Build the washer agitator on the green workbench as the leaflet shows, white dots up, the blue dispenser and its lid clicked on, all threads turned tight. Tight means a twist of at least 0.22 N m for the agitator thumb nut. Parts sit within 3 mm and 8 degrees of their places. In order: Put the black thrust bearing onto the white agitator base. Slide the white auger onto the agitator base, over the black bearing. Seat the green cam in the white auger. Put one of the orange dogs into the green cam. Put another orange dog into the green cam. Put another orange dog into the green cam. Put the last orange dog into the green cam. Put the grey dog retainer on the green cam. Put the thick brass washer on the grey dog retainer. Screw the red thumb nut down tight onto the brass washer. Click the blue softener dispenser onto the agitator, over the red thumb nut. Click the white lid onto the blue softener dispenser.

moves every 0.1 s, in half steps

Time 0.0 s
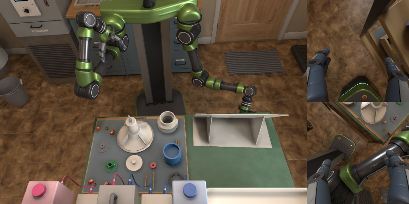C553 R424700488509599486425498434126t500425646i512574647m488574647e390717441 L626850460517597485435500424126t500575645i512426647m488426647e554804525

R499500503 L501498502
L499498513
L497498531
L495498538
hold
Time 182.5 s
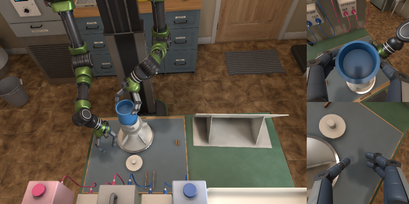C553 R411774384512588455419482444036t500473645i512526647m488526647e380705484 L443715404469564430413510548083t500550645i512451646m488451646e489707514

L496522545502502499500
L497538527
L499548513
L500554506
L501550504
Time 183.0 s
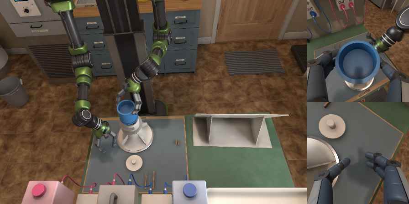C553 R411774383512588455419482444036t500473645i512526647m488526647e380705483 L443723409468565431413510549083t500550645i512451646m488451646e491706521

L501536502
hold
hold
hold
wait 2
L501502504
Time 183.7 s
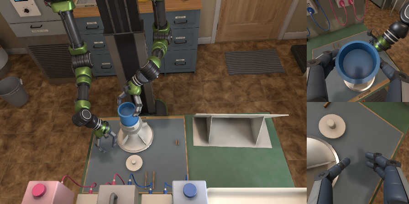C553 R411774384512588455419482444036t500473645i512526647m488526647e380705483 L443727409468565431413510549083t500550645i512451646m488451646e491706522

L500504504
L500508504
L499508503
L501510502
L501508502
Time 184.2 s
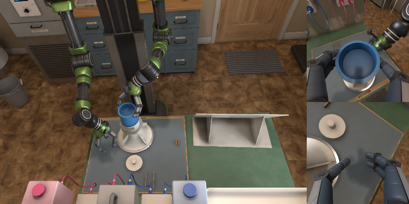C553 R411774384512588455419482444036t500473645i512526647m488526647e380705483 L443729409468565431413510549083t500550645i512451646m488451646e491706523

L501506504
hold
L501498502
hold
hold
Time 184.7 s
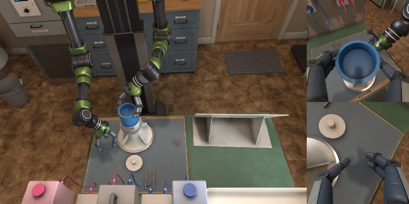C553 R411774384512588455419482444036t500473645i512526647m488526647e380705483 L443729409468565431413510549083t500550645i512451646m488451646e491706523

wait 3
Lt500471497i500524498m500524498
L499504503t500459492i500533495m500533495
L499510503t500458491i500534495m500534495
L499514503m500535495
L501520504
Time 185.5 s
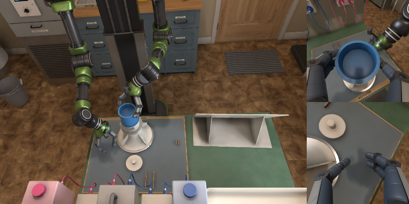C553 R411774384512588455419482444036t500473645i512526647m488526647e380705483 L443729409468565431413510549082t500550645i512451646m488451646e491706523

L501526504
L501530504
L501534504
L501534504
hold
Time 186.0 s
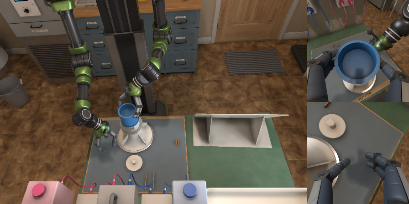C553 R410773384512588455419482445036t500473645i512526647m488526647e380705483 L443730409468563429413510549082t500549645i512450646m488450646e491706524

hold
R511480489498500501500 L503514503t500465494i500530497m500530497
R523464476497500499500 L503500503t500485499i500513500m500513500
R546464448496502500500 L503496501t500501500i500499500m500500501
R570476426 Lt500502500i500498500m500498500
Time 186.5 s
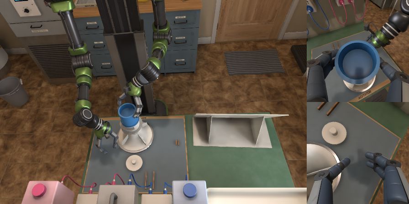C553 R415770379512588453418482445036t500473645i512526647m488526647e381705481 L443730409468565431413510549086t500551644i512449646m488449646e491706523

R590490411497502499500 Lt500502500i500497500m500497500
R603500411500502500500 L501494504t500503500i500496500m500496500
R610508430502500499500 L501470504t500507500i500494500m500494500
R610516457504498500500 L507444506t500507501i500497500m500497500
R597522490 L531426509t500504501
